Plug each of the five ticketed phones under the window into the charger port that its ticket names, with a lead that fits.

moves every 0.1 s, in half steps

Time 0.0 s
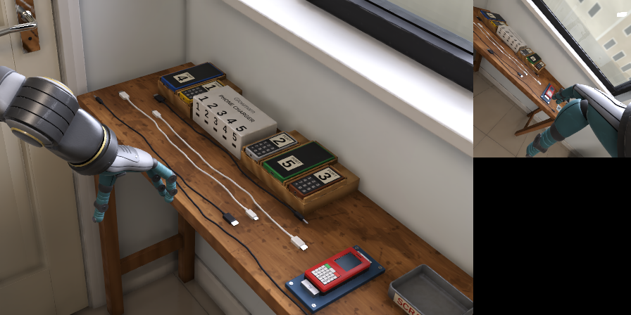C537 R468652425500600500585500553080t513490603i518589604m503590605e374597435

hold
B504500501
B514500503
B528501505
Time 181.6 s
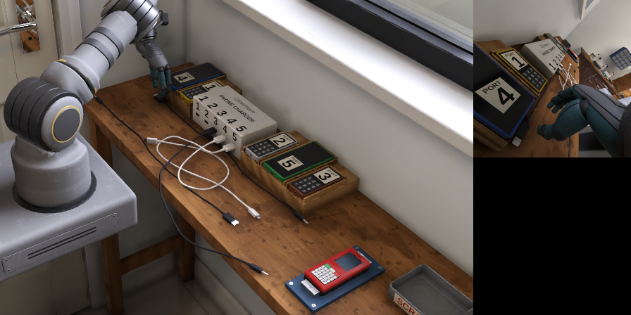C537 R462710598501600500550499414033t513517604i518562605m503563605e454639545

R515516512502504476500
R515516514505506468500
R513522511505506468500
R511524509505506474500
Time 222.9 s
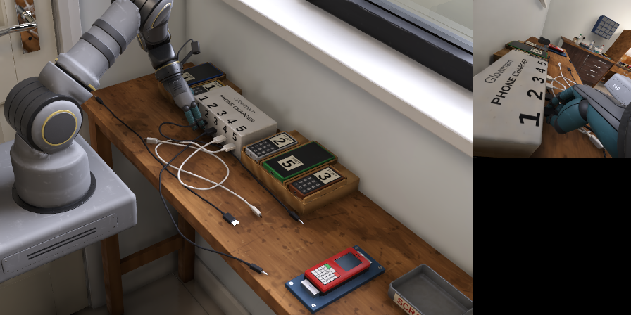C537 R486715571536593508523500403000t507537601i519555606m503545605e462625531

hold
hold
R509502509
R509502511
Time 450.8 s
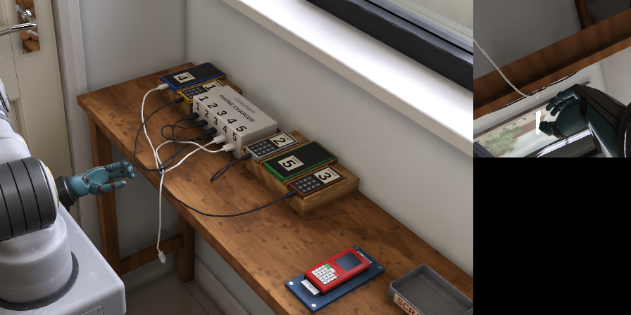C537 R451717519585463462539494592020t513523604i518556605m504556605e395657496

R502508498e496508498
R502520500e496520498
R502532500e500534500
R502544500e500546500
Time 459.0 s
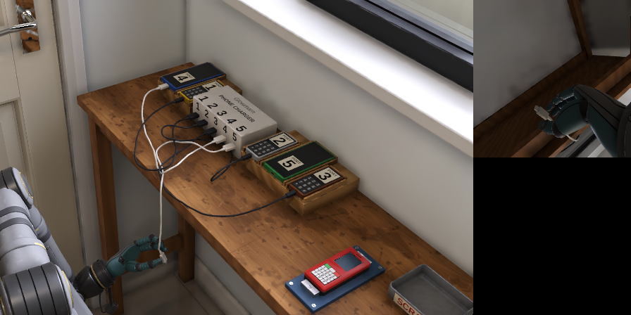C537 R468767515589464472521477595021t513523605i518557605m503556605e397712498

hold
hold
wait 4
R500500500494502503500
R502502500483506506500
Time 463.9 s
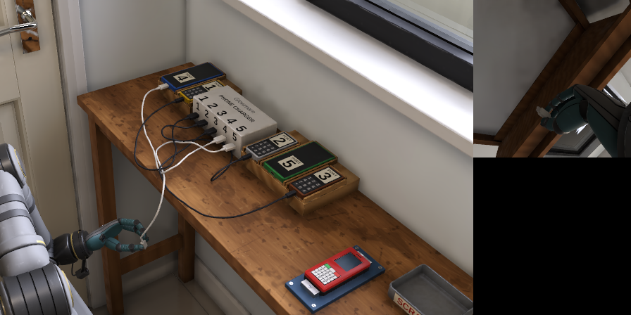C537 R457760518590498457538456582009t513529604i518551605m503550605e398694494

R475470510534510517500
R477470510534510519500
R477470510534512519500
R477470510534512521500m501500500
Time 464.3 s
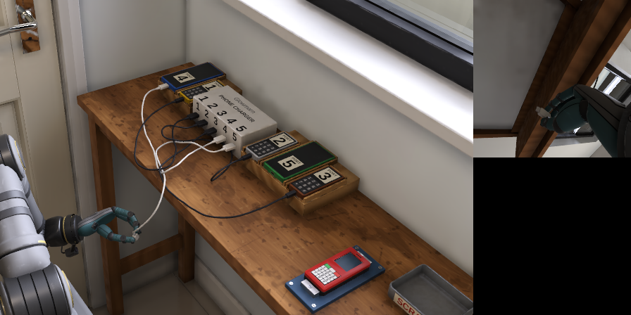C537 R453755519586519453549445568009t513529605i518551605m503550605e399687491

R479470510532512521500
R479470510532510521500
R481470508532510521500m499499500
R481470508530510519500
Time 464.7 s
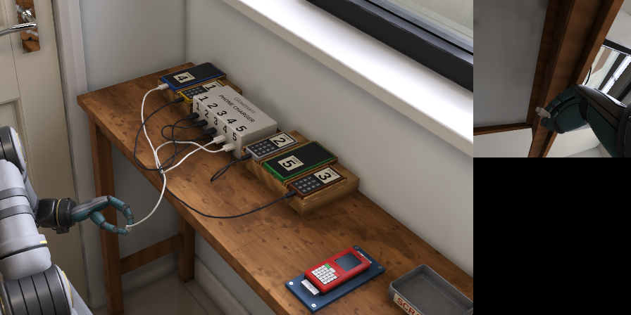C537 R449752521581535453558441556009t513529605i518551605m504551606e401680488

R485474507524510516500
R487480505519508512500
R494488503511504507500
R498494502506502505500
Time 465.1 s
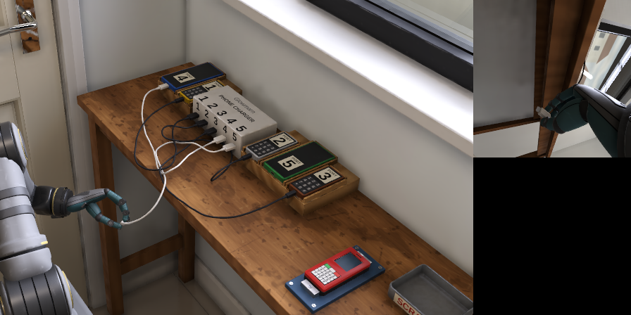C537 R447748522575547455565439545009t513529605i518551605m503550606e403676485

hold
hold
hold
R502496500
R502488500e494490497
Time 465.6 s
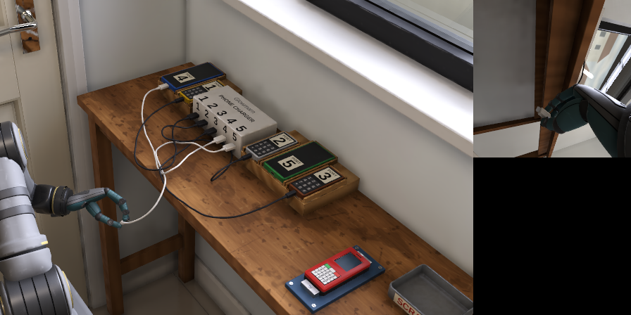C537 R447748522575548455566440545009t513529605i518551605m503550606e403676485

R500476498e494476497
R500462498e494462499
R502448498e498448498
R502434500e503438494
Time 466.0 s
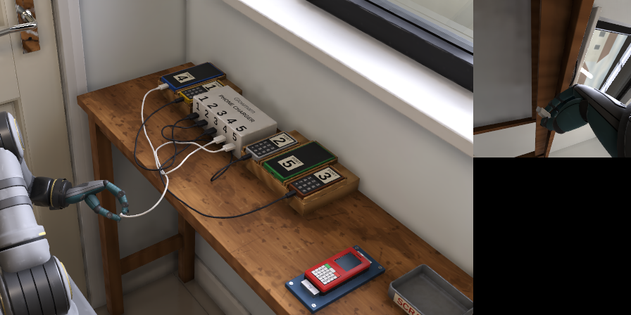C537 R446742522575548455566440545009t513529605i518551605m503550606e402671484

R502434500e502440496
R502440500e502442498
R502444498e500444500
R502442498e500442498
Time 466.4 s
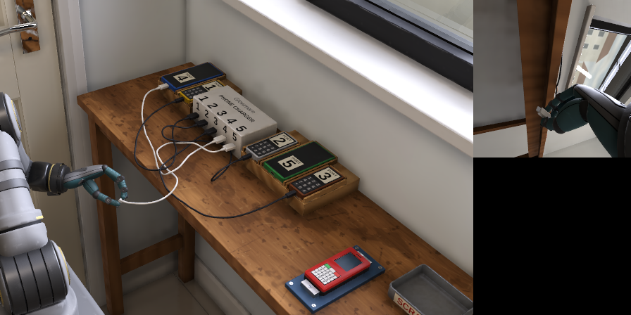C537 R446732522575548455566440545009t513529605i518551605m503550606e403661484

R502444498e500444500
R502444500e500444500
R502444500e500444500
R502444500e500444500
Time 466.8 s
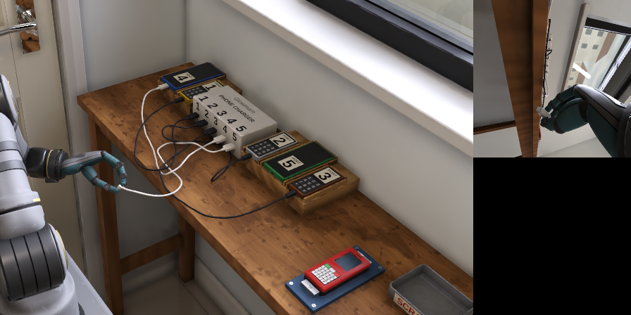C537 R446722522575548455566440545009t513529605i518551605m503550606e403652484

R502444500e500446500
R502446500e500448500
R502448500e500448500
R502446498e500446500
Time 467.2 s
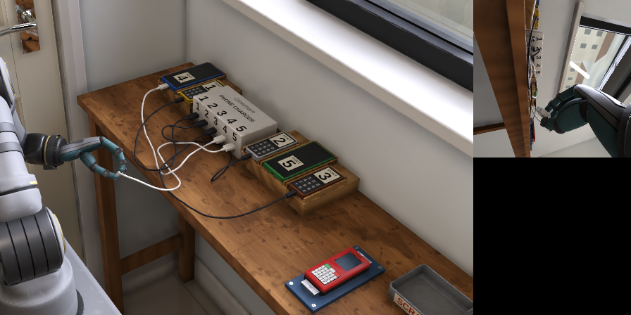C537 R447714522575548455566440545009t513529605i518551605m503550606e403643484

R502446498e498446500
R502450498e498448502
R500458500e497454506
R500470500e497466506
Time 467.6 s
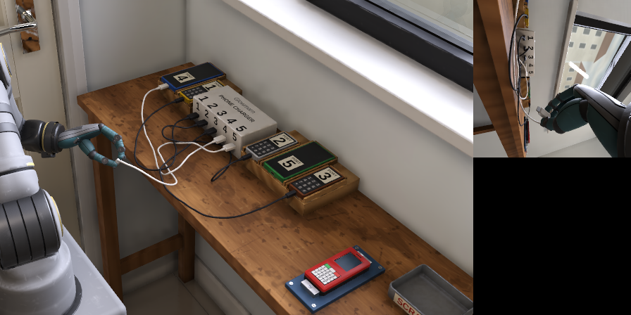C537 R446707522575548455566440545009t513529605i518551605m503550606e403635484

hold
hold
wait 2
Rt500505499i499497499m501498499
Rt501509497i499494498m501497498
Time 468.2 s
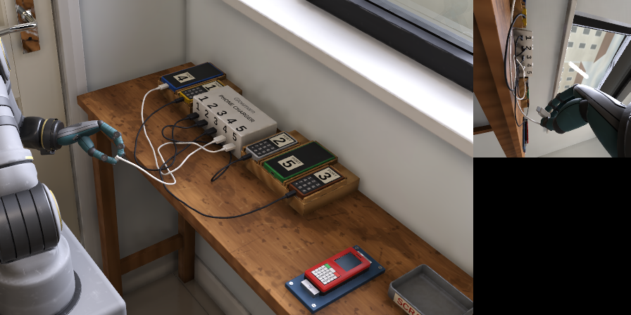C537 R446705522575548455566440545009t513529605i518551605m503550606e402632484

Rt501514495i499491497m501495498
Rt501515495i499490497m500495498
Rt501516494i499489496m500494498
Rt502517493
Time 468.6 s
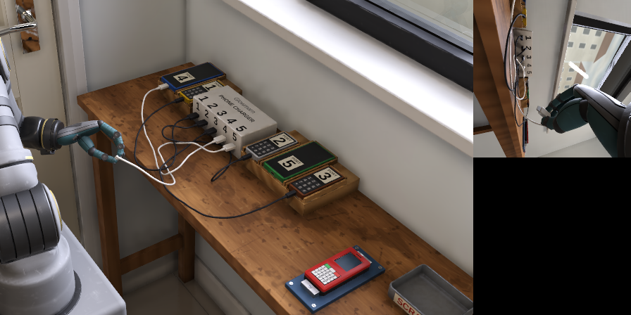C537 R446705522575548455566440545006t513531604i517551605m503549605e402632484

Rt501515494
Rt501514495i500490497m500495498
Rt501513495i500491497
hold
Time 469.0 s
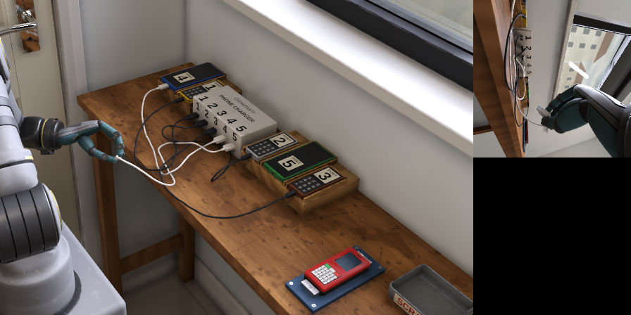C537 R446705522575548455566440545006t513531604i517551605m503549605e402632484

Rt501512496i500492497m500496498
Rt501511496
hold
R504498498504504502500
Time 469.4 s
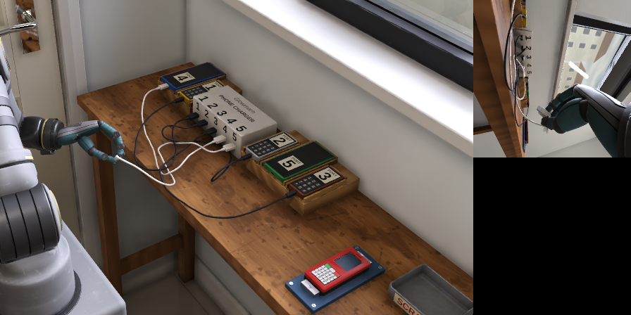C537 R446705522575548455566440545006t513531604i518551605m503549605e402632484

R506498497508508505500t501513495i500491497
R511496495515514510500t501515495i500490497m501495498
R513494493519518512500t501516494
R513492491523524516500
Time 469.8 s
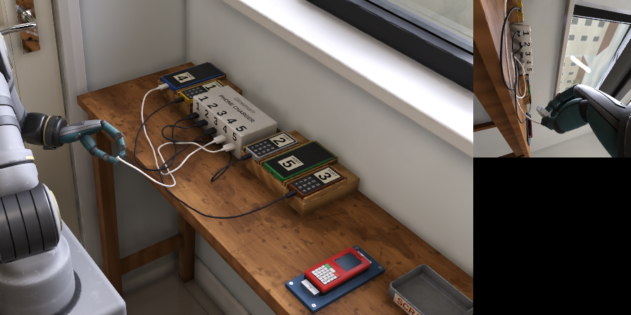C537 R447704521570554453571440537006t513531604i518550605m503549605e404631484

R515490489524526518500t501515495
R517492488526528521500t501513495i499491497
R517492488526528521500t501512496i499492497m500495498
R519492488526528521500t501511496i499493497m500496498
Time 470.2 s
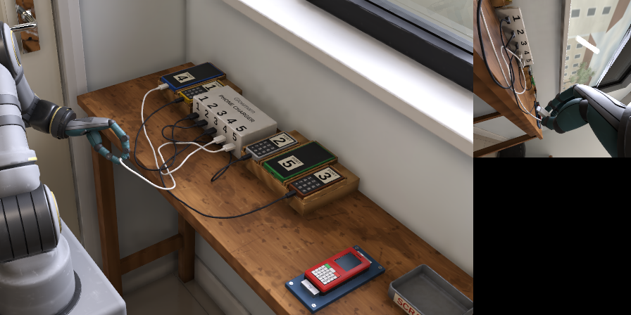C537 R449704520556567452581444517006t513531604i518550605m504549605e408627482

R519492486526528519500t501510497i499493498
R520492484526528519500
R522492482526528517500t501513495i499492497
R522492482527530515500t501512496
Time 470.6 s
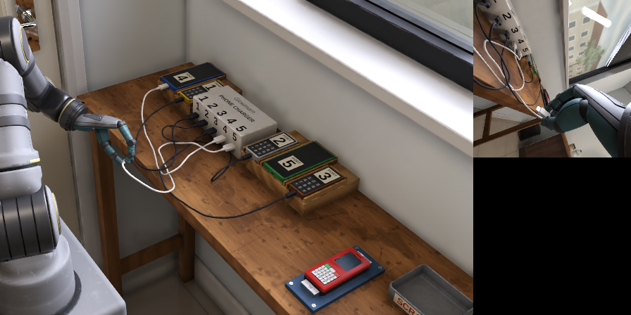C537 R451703517541580456588452496007t513530604i518550606m503549605e413624480

R524492480527530515500t501511497i499493498m500496499
R524494480527532513500t501512496
R524494478525534511500t501513495i500491497m500495498
R524494478525534507500t501511496i500492497m500496498
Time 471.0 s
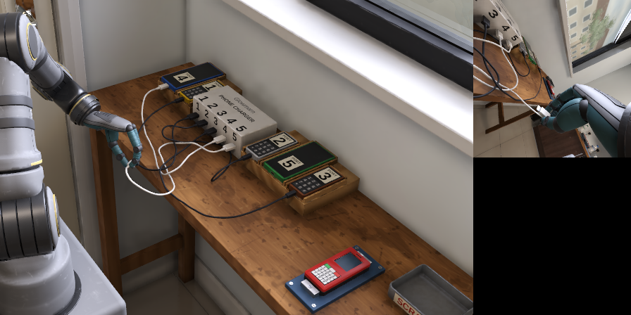C537 R455702515528588462588461474006t513531604i518551606m503549606e417620476

R526494476524536504500t501508498i500494498
R527496475524536504500t501507498m501497499
R529496473522536502500i499495499
R531496473522538500500t500507498i499496499
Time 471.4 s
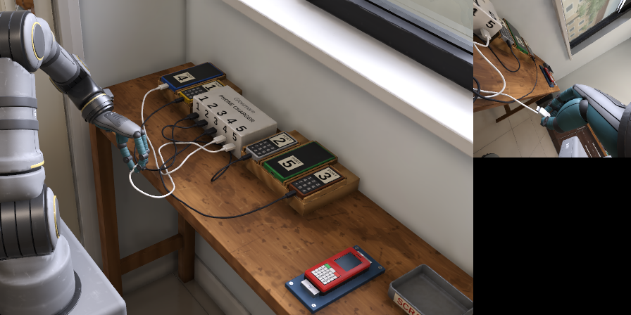C537 R458702512520593469583467454007t513530605i518550605m503549605e420618474

R533496475520538500500t500506498m500498499
R537498475518538500500t500505499i500497499
R541498474518538498500t500504499
R551500475518538498500e512498497
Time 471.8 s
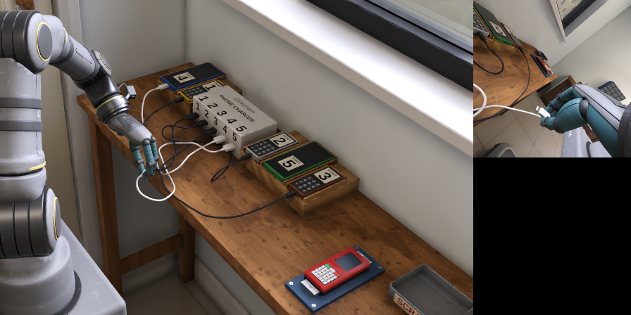C537 R464702507514596477569474432008t513529605i518550606m504549605e423617472

R561500476517538496500t500504499i500498499
R572502481512534497500
R582504486508528497500
R585506492504520498500
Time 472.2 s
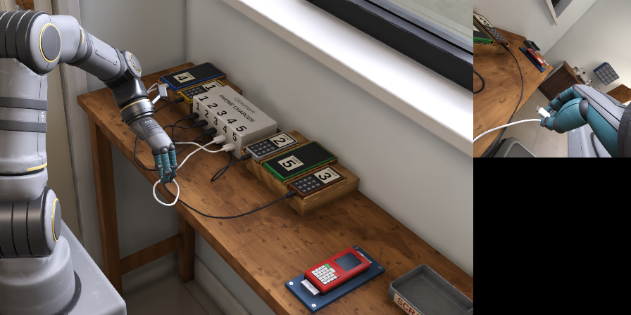C537 R474702504511598482553479418008t513529605i518551605m504549605e426618474

R585508496502514500500t500505498i500497499
R574506499t500506498i500496499
R560506500500506500500t500507498
R538502500t501510497i499494498m500496499
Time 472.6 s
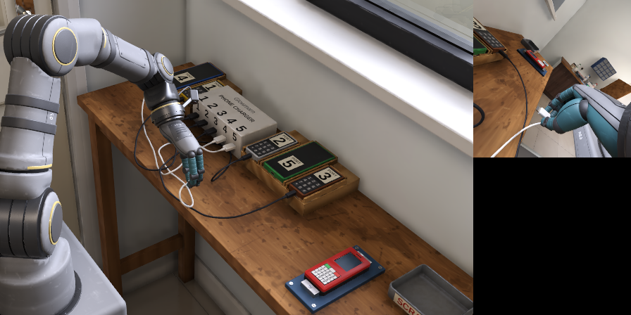C537 R486703504510598482548479415008t513530605i518550605m504549605e431621478

R520502500t501512496i499492497m500496498
Ri499493498
Rt501511497i500493498
hold
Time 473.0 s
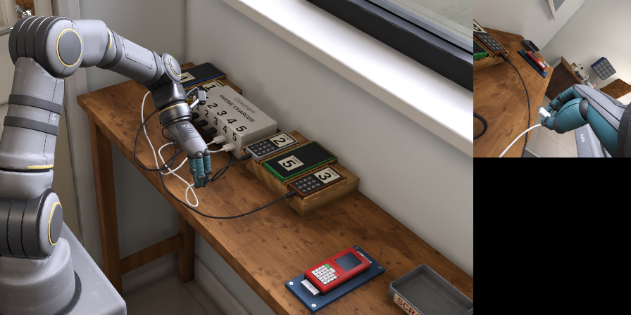C537 R489704504510598482547479414007t513530604i517550605m503549605e432622479

hold
R512500501t501509497i500494498m500497499
R522504504502500500500t500507498i500495499
R539508510504500502500t500506498i499496499m500498499
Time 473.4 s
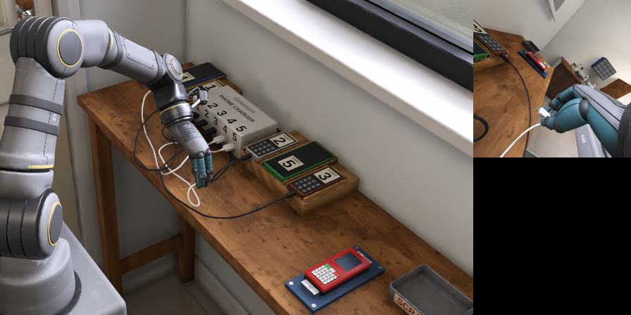C537 R490704504510598482547479414007t513530605i518550606m503549605e432622479

R549512513t500505498
R559514516506500503500e538524518
R564516520506500503500t500505499i500497499e549526515
R566516523506500503500t501507498i500495498e555528513
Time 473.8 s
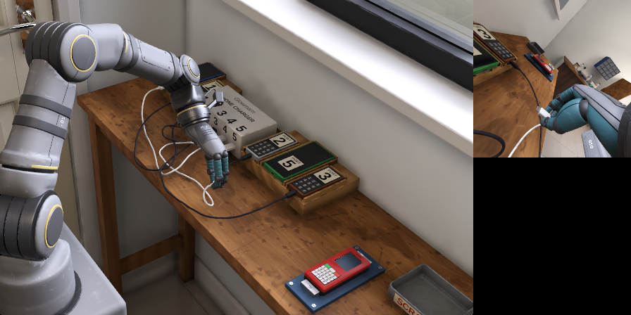C537 R498706507509598485547482414008t512529605i517550606m503549605e438626482

R566516525506500503500t501511497i500493498m500496499e557532512
R564516528506500503500t501512496e557536512
R561516530506500503500i500493498e557542512
R559516532t501510497i500494498e555546511
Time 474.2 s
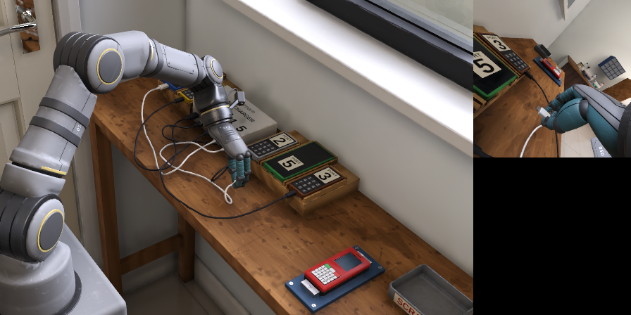C537 R509709512507599487547485413007t513530605i518550606m503549606e447632484

R555516532504500502500t501507498i500495498m501497499
R545514529t501506499i499496499m501498499
R536510522504500500500t500505499i499497499
R521506512t500505499
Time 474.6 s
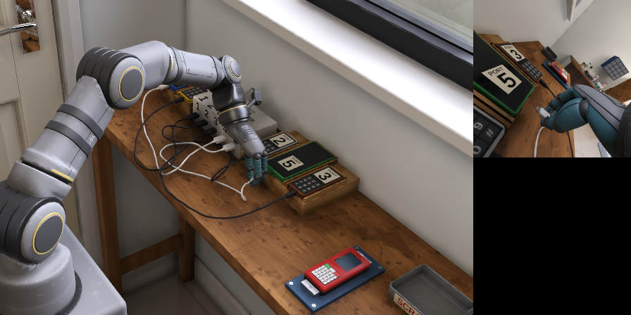C537 R516711516506599488547487413007t513530605i518550606m504549606e454639486

R512502505
Rt500504499i500497499
hold
hold
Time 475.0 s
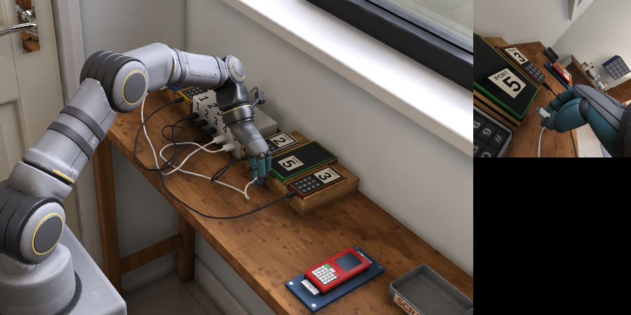C537 R518712518506599489547488413008t513529605i518550606m504549606e455641487

R500500500500512500500i500498500e516512498
R500498500500526500500
R500498500500540500500i500498499
R500498498500544502500t500504499m500499500e538556506
